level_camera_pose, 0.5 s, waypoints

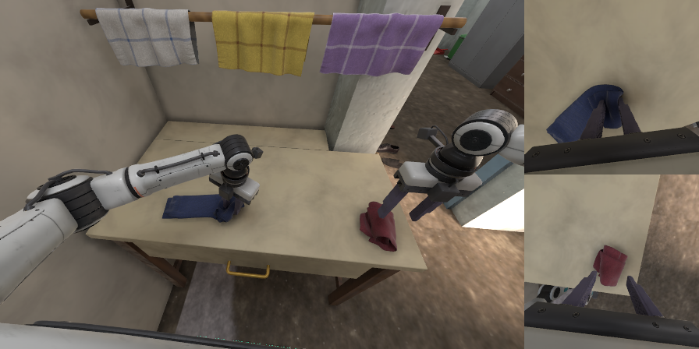R 356 453 262, -1 100 0, 99 1 -10, 71. L -96 541 338, -15 98 9, 85 18 -49, 30. Base. Head 6 49. Camera 1341, 0 75 66, 100 0 0
R589613315499600500599501490071 L476635334485598509585518451030 B500500500 E500500

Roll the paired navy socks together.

L474636336485598508585517451020
